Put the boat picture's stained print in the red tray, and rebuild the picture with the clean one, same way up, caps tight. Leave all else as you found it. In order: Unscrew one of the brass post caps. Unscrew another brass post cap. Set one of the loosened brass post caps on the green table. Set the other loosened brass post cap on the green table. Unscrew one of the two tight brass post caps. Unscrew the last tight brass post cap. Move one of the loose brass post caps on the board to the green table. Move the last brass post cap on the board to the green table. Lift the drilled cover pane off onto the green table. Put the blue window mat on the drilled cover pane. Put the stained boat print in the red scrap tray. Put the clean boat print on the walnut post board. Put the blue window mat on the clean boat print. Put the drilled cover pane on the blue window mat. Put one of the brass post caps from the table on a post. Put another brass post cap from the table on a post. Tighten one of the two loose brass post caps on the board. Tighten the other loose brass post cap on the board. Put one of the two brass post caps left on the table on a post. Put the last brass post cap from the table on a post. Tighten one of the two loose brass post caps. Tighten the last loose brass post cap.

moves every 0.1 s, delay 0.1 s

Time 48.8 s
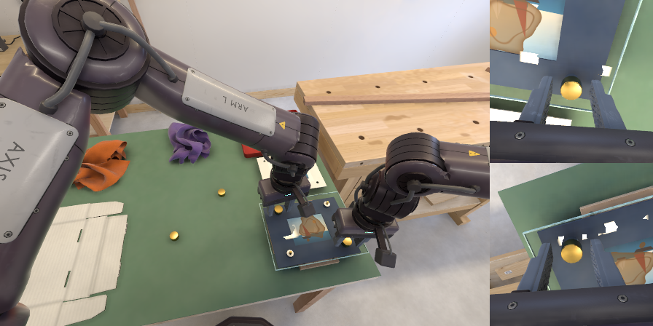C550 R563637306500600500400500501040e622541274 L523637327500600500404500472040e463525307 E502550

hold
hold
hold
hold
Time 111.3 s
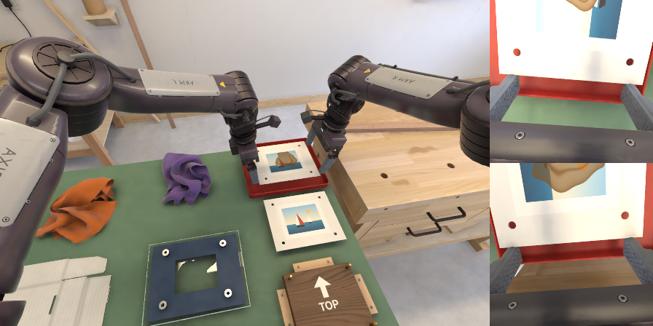C550 R556639375485599497482500598110e583544306 L506639365516599503519500402110e446537312 E502550

R496514498501500495500 L502513499499500505500
R496513498501500494500 L502513499499500506500
R496511498501500495500 L502511499500500505500e521517499
R496509497501500497500 L502508499500500503500e514517500
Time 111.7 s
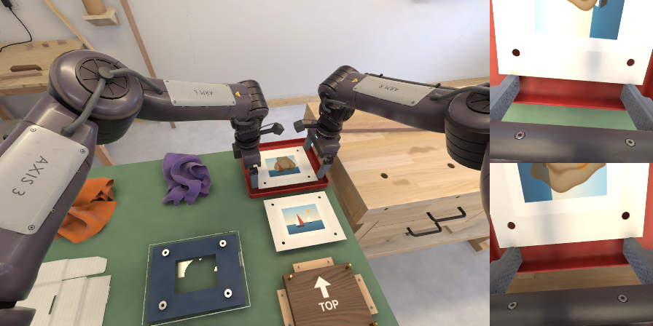C550 R556645375493600499482500598110e580546307 L505645365507600501518500402110e454541312 E502550

R495505497500500499500 L502505498e508513500
R495502497 L502502498e504509500
R495500498 L502500499e502507501
hold
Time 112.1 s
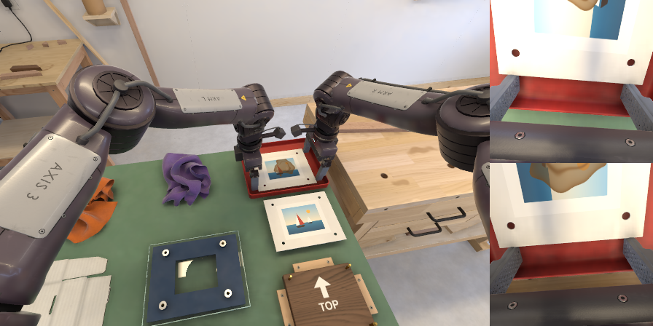C550 R556647375496600499482500598110e578548308 L505647365504600500518500402110e457545312 E502550

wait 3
R496499497 L502498499
R497499498 L501498499
R498499498 L500498498
R499498498 L499499498
L499499498
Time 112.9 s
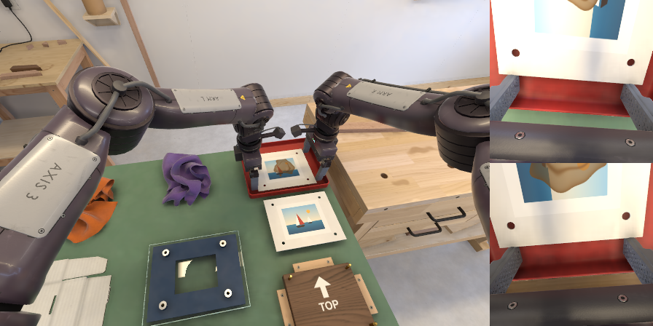C550 R556648375496600499482500598110e578548308 L505647365505600501518500402110e456546312 E502550

R500497498 L498497498
R501494498 L498494498
R501485498 L497486499
R501477497 L498477497
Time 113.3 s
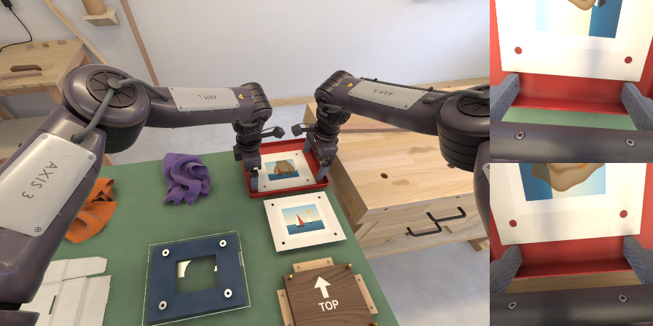C550 R556647375495600499482500598110e579547307 L505646365505600501518500402110e455545312 E502550

R501470491 L500470491
R503468481500500501500 L502469481500500499500
R507473466500500502500 L504474467500500498500
R510481453499500503500 L507482454501500497500
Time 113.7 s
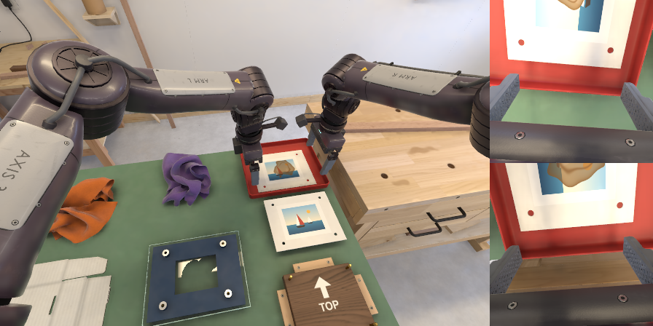C550 R557635371494600499482500598110e586539304 L506635361506600501518500402110e450537312 E502550

R512490446499500504500e546491469 L509490446501500496500
R513497443499500505500e545497465 L509496442500500495500
R512503442498500505500e542504463 L509503442500500496500
R511507445499500504500e535507464 L509508445500500496500
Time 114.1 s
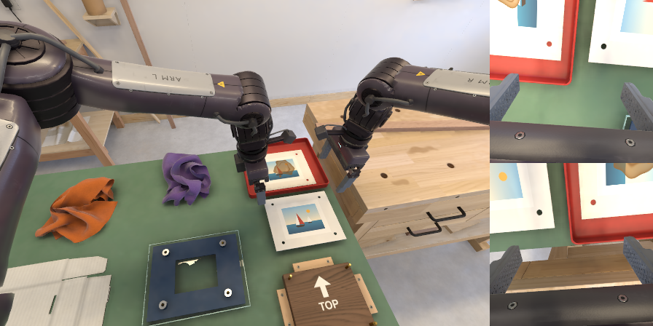C550 R563630350489599499482499598110e607535290 L510630340512599503519500402110e437533311 E502550

R509513455499500503500 L507513456500501496500
R506515469499500502500 L504515469
R502514483499500501500 L501514483500500499500
R500511493 L500511493
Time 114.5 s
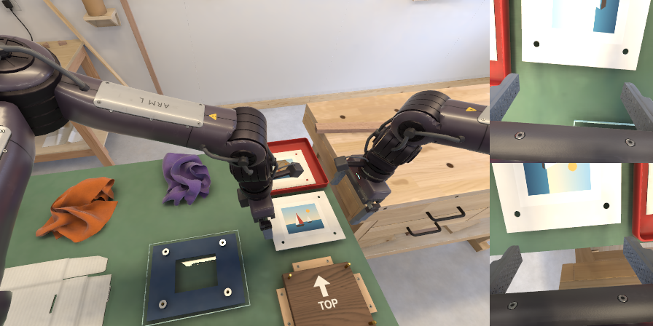C550 R567635331484599498482499598110e620539277 L513635321516599503518500402110e434537312 E502550

L499506498
hold
R499499499
hold
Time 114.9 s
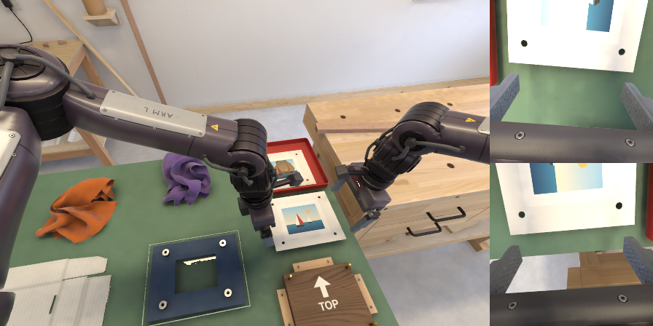C550 R568638329483599497482500598110e620540276 L513638319517599503518500402110e435539312 E502550

hold
R499502500 L499502499
R498505500 L499506500
R498510499 L500510500
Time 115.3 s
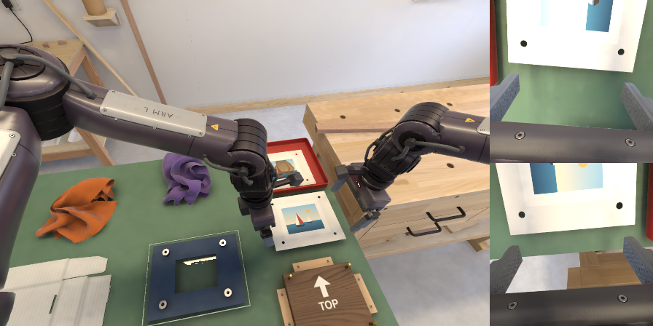C550 R567639329483599497482500598110e620540277 L513638320517599503518500402110e435539312 E502550

R497513499499500501500 L500513500
R498512499 L500513499
R498510499500500500500 L501510499
R497506499 L502505499500500499500
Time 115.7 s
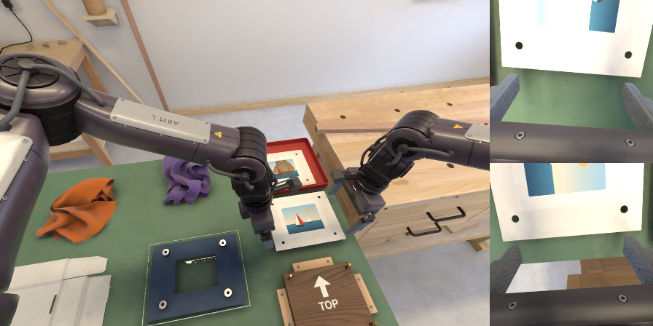C550 R567644329482598496482501598110e619542278 L514644320517599503518500402110e436542313 E502550

R495502498 L502502499
R495500498 L502500500
R495499498 L503500500500500500500
R496499499 L503499500
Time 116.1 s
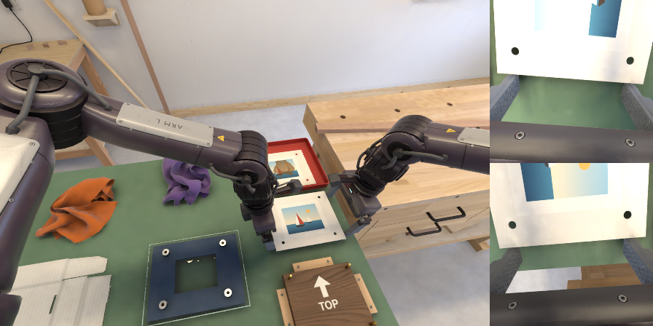C550 R566646329483598496482500598110e619543280 L515646320517598503518500402110e437543313 E502550

R496499499
hold
hold
R496496499 L503496500
R496492499 L503492500
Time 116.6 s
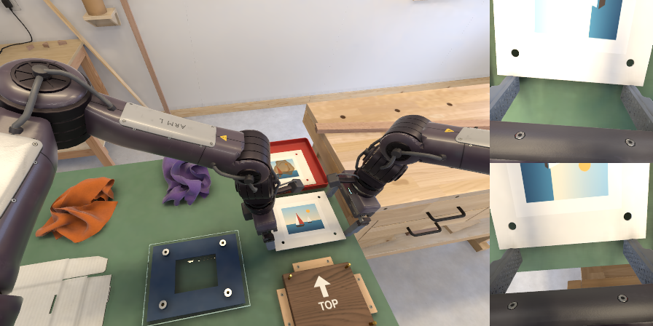C550 R565646329483599496482501598110e618543280 L515646320516599503518500402110e438543313 E502550

R496484499 L503484499
R496478498 L502478499
R496475498 L502475499
R496476498 L502475499e498484497
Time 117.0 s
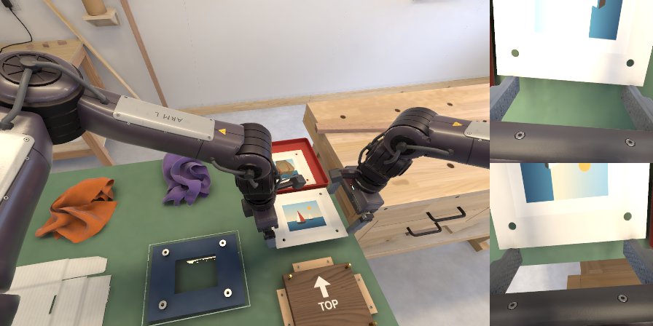C550 R565640329484599497482500598110e619541278 L515640320516599503518500402110e437540313 E502550

R496480499e499491499 L503480499e499487498
R496487499 L503487499
R496493499 L503493500
hold
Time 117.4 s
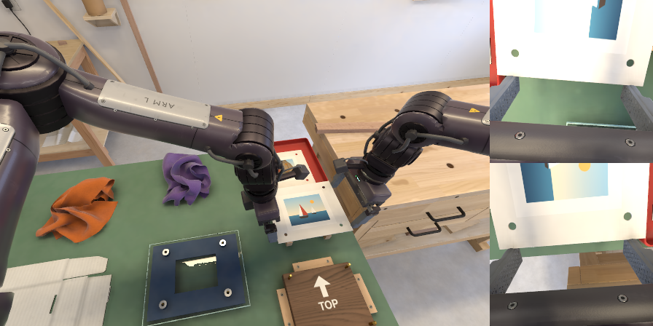C550 R565633329484599497482500598110e620538277 L515633320516599503518500402110e436535312 E502550

hold
L503497499
hold
hold
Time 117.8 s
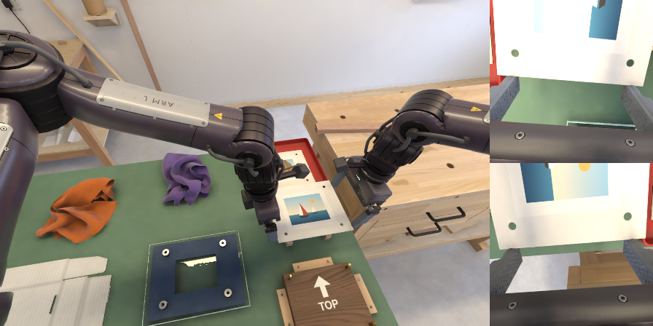C550 R565632329484599497482501598110e620538277 L515632320516599503518500402110e436535312 E502550

B498500500
B497500500
B496500500
B496499500
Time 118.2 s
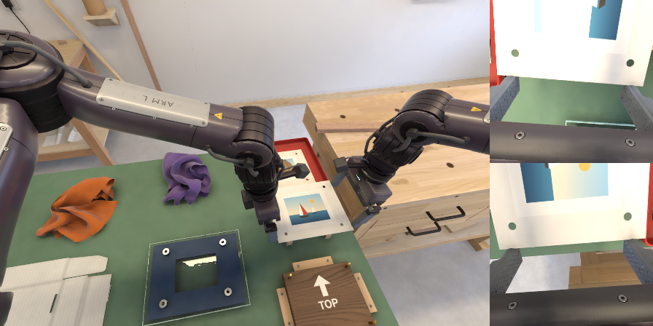C550 R565632329484599496482501598110e620538277 L515632320516599503518500402110e436535312 E502550

B495499500
B494499500
B493500499
B492500499
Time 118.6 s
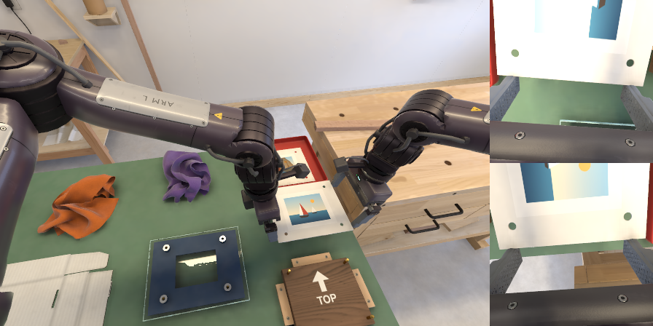C550 R565632329484599496482501598110e620538277 L515632320516599503518500402110e436535312 E502550

B491499500
B491499500
B490499500
B490499499
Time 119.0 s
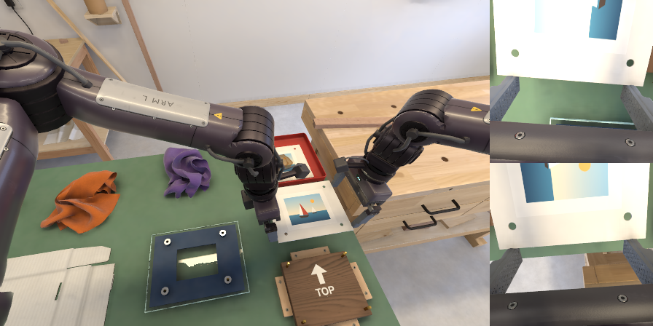C550 R565632329484599497482500598110e620538277 L515632320516599503518500402110e436535312 E502550

B490499499
B490500499
B489499500
B489499500
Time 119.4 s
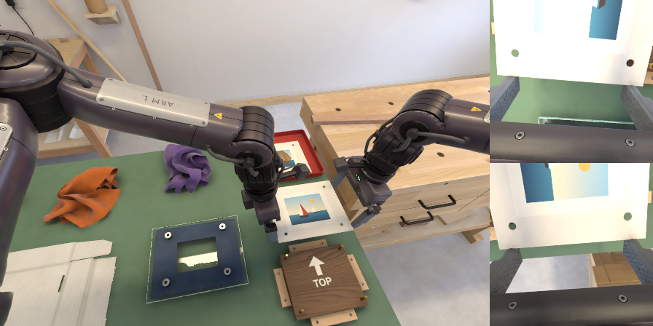C550 R565632329484599497482501598110e620538277 L515632320516599503518500402110e436535312 E502550

B490499500
B490499499
B490499499
B490499500
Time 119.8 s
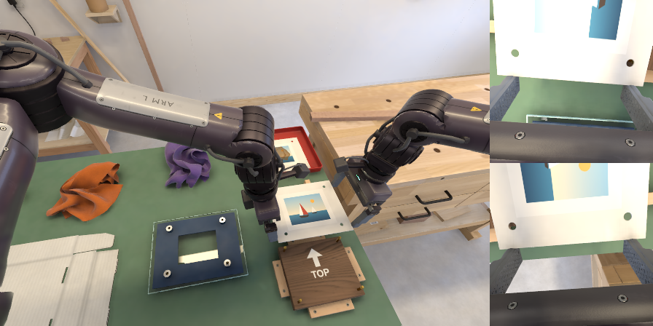C550 R565632329484599497482501598110e620538277 L515632320516599503518500402110e436535312 E502550

B491500500
B492500500
B492499499
B493499499
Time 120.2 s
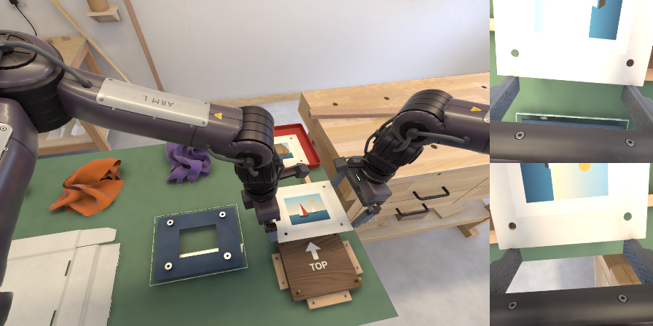C550 R565632329484599497482500598110e620538277 L515632320516599503518500402110e436535312 E502550

L503499499 B494499500
B495500500
B495500500
B496500500
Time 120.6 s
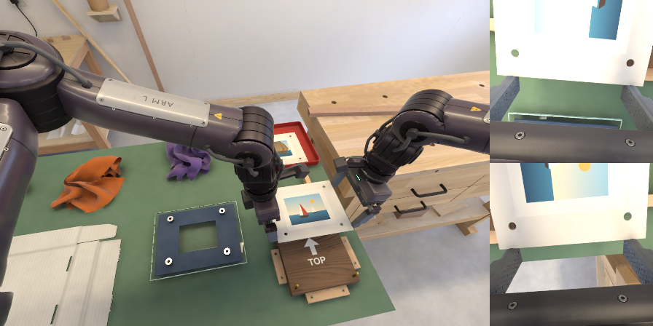C550 R565632329484599497482500598110e620538277 L515632320516599503518500402110e436535312 E502550

hold
B499500500
hold
B499500500
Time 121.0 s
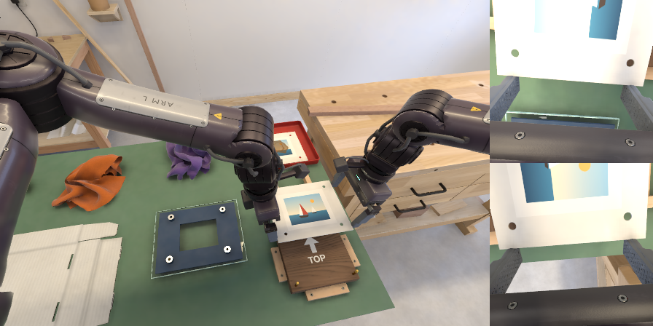C550 R565632329484599497482501598110e620538277 L515632320516599503518500402110e436535312 E502550

B498500500
B496499500
B495499499
B494500499
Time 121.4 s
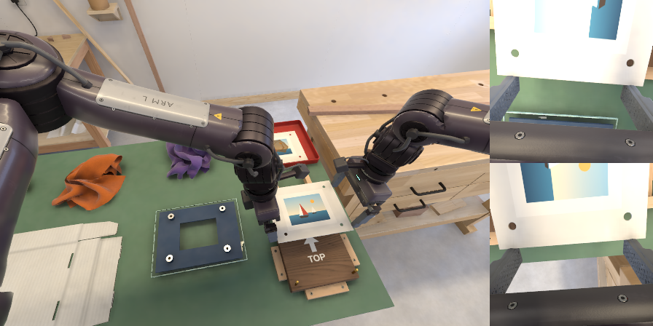C550 R565632329484599496482501598110e620538277 L515632320516599503518500402110e436535312 E502550

B493500500
B492499500
B491499500
B490499499
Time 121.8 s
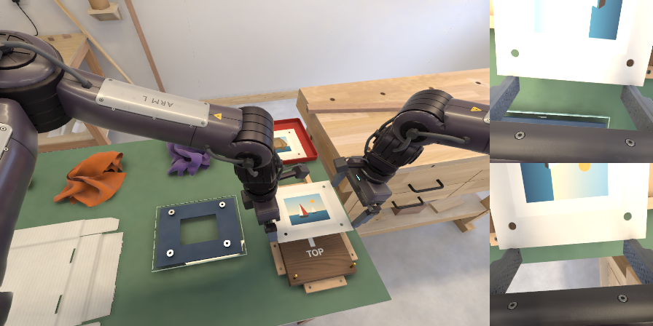C550 R565632329484599496482501598110e620538277 L515632320516599503518500402110e436535312 E502550

L503498499 B490499499
B490499500
B490499500
B490499499
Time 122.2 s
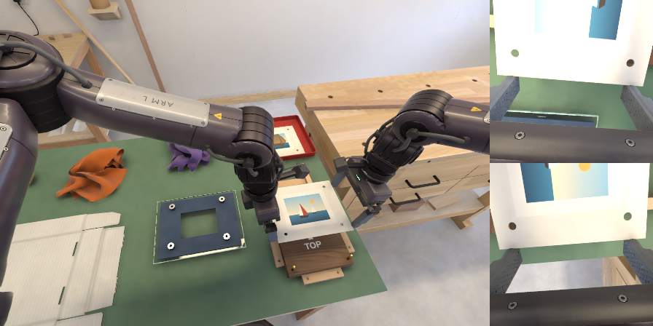C550 R565632329484599497482500598110e620538277 L515632320516599503518500402110e436535312 E502550

B490500499
B490500500
B491499500
B492499500
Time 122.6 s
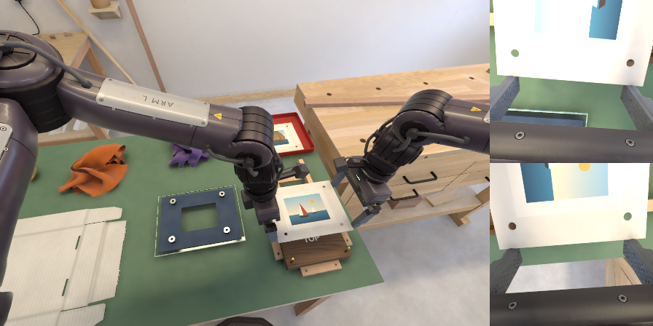C550 R565632329484599497482501598110e620538277 L515632320516599503518500402110e436535312 E502550

B493499500
B493499499
B494500499
B496500500
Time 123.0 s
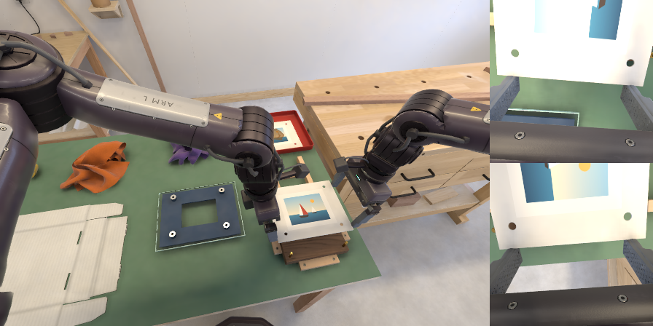C550 R565632329484599496482501598110e620538277 L515632320516599503518500402110e436535312 E502550

B498500500
hold
hold
hold
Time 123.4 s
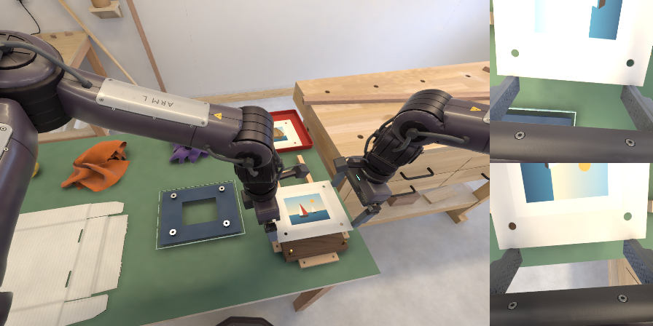C550 R565632329484599497482501598110e620538277 L515632320516599503518500402110e436535312 E502550

hold
hold
R498498495 L504498495
R499499491 L506499491
R501502488500499501500 L507502487500499499500
